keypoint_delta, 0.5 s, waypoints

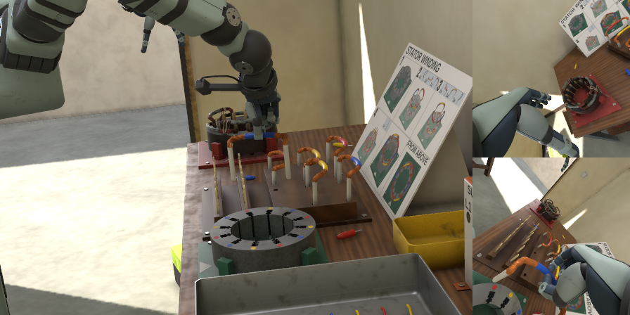R 7 376 1252, 0 100 2, 20 -2 98, 0, tips 15 28 90, 16 43 91, 5 37 53, -9 36 47. L -208 277 1792, 1 100 0, -93 1 -37, 81, tips 13 10 103, 18 -89 104, 3 -89 105, -11 -90 102. Base. Camera 574, -3 31 95, 99 10 0

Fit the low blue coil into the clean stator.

R489531481503501499493501499t502515492i503487490m500500501r500500500 L501500501497499498497501498 B500500500
